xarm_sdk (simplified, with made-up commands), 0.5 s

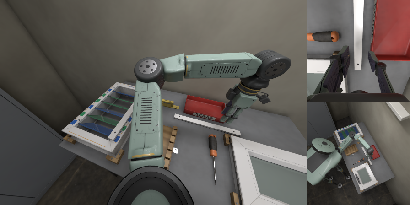R 520 -366 109, 1 2 -100, 92 -40 0, 42. Base. Head -4 44. Camera 238 -6 489, 72 -5 -70, -7 -100 0
arm.set_servo_cartesian([519.7, -365.9, 109.1, -179.8, -1.3, 66.4])
arm.set_gripper_position(298)
base.move(0.0, 0.0, 0.0)
head.move(-3.9, 44.1)

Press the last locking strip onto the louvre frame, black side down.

arm.set_servo_cartesian([542.0, -309.7, 54.2, -180.3, 0.1, 66.4])
